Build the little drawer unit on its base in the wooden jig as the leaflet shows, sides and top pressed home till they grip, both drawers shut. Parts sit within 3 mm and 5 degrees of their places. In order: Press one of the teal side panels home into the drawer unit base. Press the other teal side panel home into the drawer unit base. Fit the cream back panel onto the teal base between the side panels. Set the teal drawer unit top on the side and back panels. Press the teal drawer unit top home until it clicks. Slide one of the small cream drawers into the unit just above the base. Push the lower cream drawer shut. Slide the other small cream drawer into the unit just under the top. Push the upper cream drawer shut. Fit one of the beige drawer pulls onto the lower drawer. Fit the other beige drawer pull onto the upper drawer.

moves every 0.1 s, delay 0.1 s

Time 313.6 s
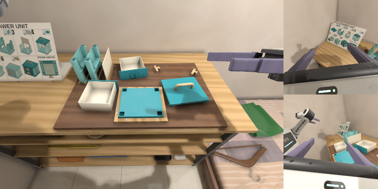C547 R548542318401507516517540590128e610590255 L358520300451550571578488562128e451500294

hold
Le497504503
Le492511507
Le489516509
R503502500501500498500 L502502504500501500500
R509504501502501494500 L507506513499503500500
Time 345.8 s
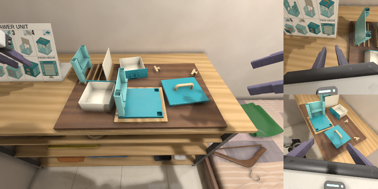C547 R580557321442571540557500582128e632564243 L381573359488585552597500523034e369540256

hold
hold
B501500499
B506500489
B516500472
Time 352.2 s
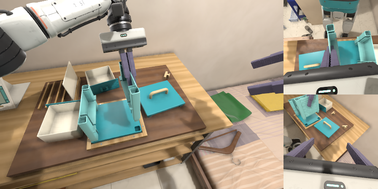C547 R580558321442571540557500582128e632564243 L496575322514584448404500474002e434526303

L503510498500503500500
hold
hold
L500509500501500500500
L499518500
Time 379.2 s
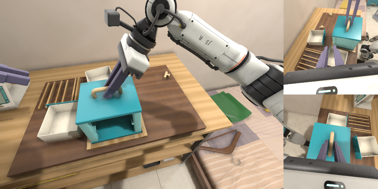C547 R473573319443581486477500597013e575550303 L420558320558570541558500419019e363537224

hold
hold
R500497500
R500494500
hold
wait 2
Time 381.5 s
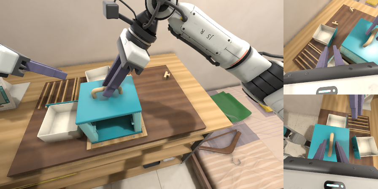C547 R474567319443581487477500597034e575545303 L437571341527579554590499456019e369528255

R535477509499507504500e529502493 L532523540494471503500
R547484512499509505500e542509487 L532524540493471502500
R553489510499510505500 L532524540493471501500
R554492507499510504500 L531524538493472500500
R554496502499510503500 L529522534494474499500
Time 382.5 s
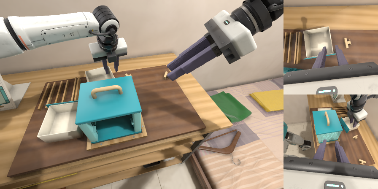C547 R528556323433573511516500599034e622550273 L466592376483591537591500542033e421527301

R556501497500513500500 L499500500501500500500
R556502497500513501500
R556502498500513501500
R556502498500513501500
R553502498500513501500
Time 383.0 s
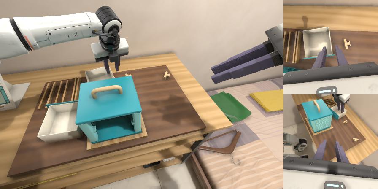C547 R563557322437571531544500590034e638540241 L466592376483591538591500542033e421527301

R549501498500512500500
R538501498500509500500
R525501499500506500500
R512501500
hold
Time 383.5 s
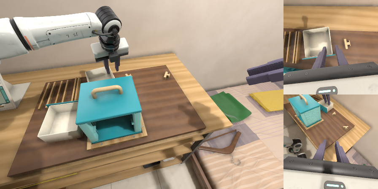C547 R580558321442571540556500583034e638526223 L466592376483591538591500542033e421527301

R501501500
hold
L501502500
L501509501
L500517501500500500492
L499523500
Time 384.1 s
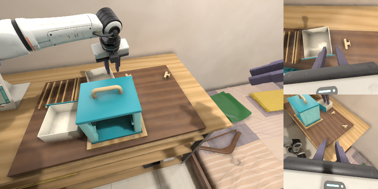C547 R580558321442571540557500583034e638526223 L466595376483591537591500542033e421529301

L500527500500500500488
L500525501
L501518501
L500509500
hold
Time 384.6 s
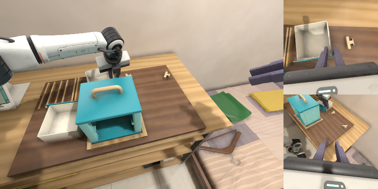C547 R580558321442571540556500583034e638526223 L466607376482591537591500542021e422534302

hold
L500500500500500500478
hold
hold
hold
hold
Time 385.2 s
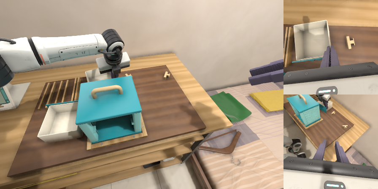C547 R580558321442571540556500583034e638526223 L466607376482591537591500542002e422534302

hold
L500491500
L500481500
L500472500
L500467499
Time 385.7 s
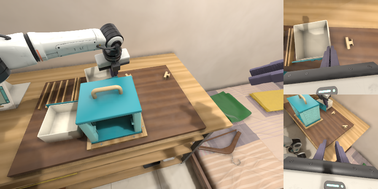C547 R580558321442571540556500583034e638526223 L466600376483591538591500542002e421531301

L500460499
L500455500e502476497
L500453501e504476497
L500453500e506477497
L500454500
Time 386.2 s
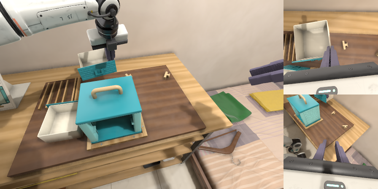C547 R580558321442571540556500583034e638526223 L466576376483591537591500542002e422519300

L500457500
L500467500
L500478500
L500488500
hold
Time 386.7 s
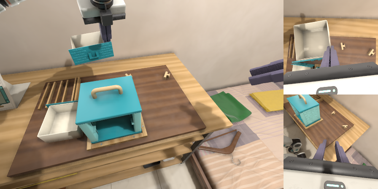C547 R580558321442571540556500583034e638526223 L466560376483591537591500542002e425512298

hold
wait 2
B499500500
B491500500
B476500500
L500498498 B461500500
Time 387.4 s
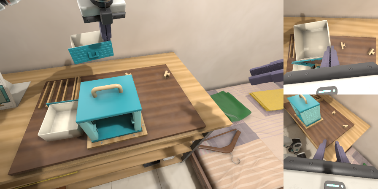C548 R580558321442571539556501583034e638526222 L466560376483591537591500542002e425512297

B451500499
B450500499
B456500500
R500500501 B468500500
B484500500
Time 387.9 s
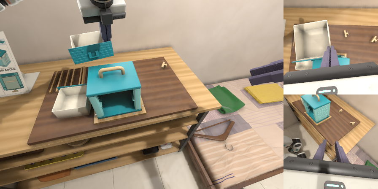C547 R580558321442571540557500583034e638526223 L466559376483591538591500542002e425512299

hold
hold
hold
hold
hold
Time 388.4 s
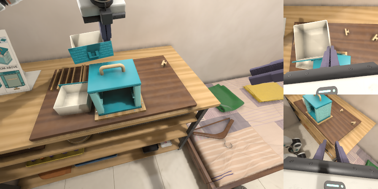C547 R580558321442571540556500583034e638526223 L466560376483591537591500542002e425512299

hold
L506494493
L513486484499500500500
L521477474498501500500
L526472467498501499500
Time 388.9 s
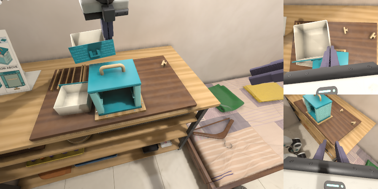C547 R580558321442571540556500583034e638526223 L471554370483592536591500541002e427508297

L528470462498501499500
L529472459497501499500
L528477455496502499500e508477490
L526483451496503499500e504471484
L523491447496504499500e499475484
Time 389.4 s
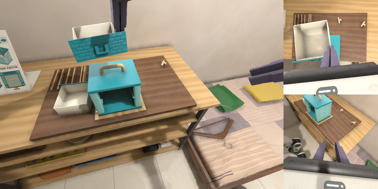C547 R580558321442571540556500583034e638526223 L488540343487594532593500538002e430496292

L520499444496505499500e496485489
L517507444495506499500e493493494
L514514445495506499500
L512522448496505499500
L511531452497505500500
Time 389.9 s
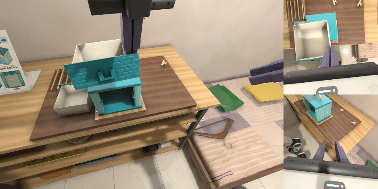C547 R580558321442571540556500583034e638526223 L495546315492596528596500528002e427492289

L510540461499504500500
L509548471501503500500
L508553482503502501500
L506555490504501502500
L505556495505500502500
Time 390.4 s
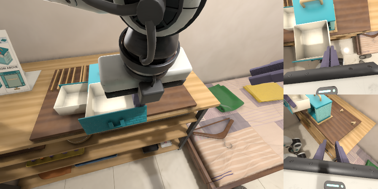C547 R580558321442571540556500583034e638526223 L500573301491594532597501524002e433497293

L504555497506500501500
L504550498505501501500
L503542500504501501500
L500531504503500501500
L498521508
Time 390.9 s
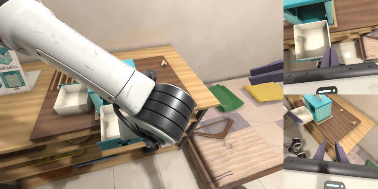C547 R580558321442571540556500583034e638526223 L501598301490591541597501523002e444507298

L499510506e501503501
L500503502
L500499500
hold
hold
hold
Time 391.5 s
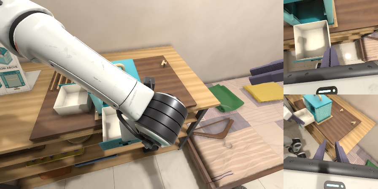C547 R580558321442571540556500583034e638526223 L501601303490591541597501523002e444508299

L498499506
L496499513500500500500
L495500518
L495500520
L494499523
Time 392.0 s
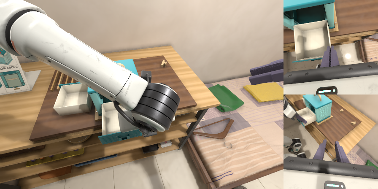C547 R580558321442571540556500583034e638526223 L499601310490591540597500523002e439509299

L494499525
L494500526
L494500525
L495500521
L496500517
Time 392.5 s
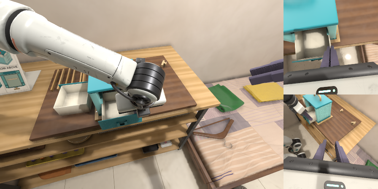C547 R580558321442571540556500583034e638526223 L496601324490591540597500523002e434511299

L496500514e495498499
L496501512
L498500508
hold
hold
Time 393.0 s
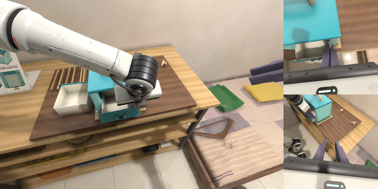C547 R580558321442571540556500583034e638526223 L495601329490591541597500523002e432511299

hold
L500500499500500499516
hold
hold
hold
hold
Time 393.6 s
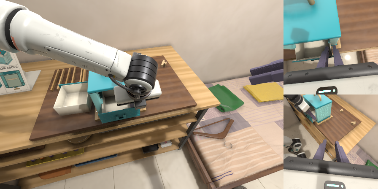C547 R580558321442571540556500583034e638526223 L495601329491591541597500523018e432511299

hold
L500494500
L500484500
L499476497501500501500
L497472490502500501500
L492479478504500501518
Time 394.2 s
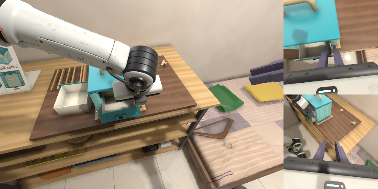C547 R580558321442571540556500583034e638526223 L494591327490590542597500523018e430506297

L485495465504499502500
L480512463503499502538
L478525471e495503501
L480527485e493508503
L485519502e491508502
